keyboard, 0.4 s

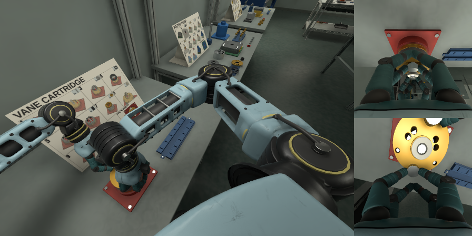R -122 460 139, 0 100 0, 20 0 98, 17, tips 19 -16 130, 19 17 130, -19 6 130, -19 -4 131. L -231 470 196, 41 88 -23, 51 0 86, 0, tips 19 3 130, 19 -7 131, -19 -17 130, -19 17 131. Base. Camera 574, 0 76 65, 100 0 0

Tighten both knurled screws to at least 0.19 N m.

R> x15 L> d3 w4 e14
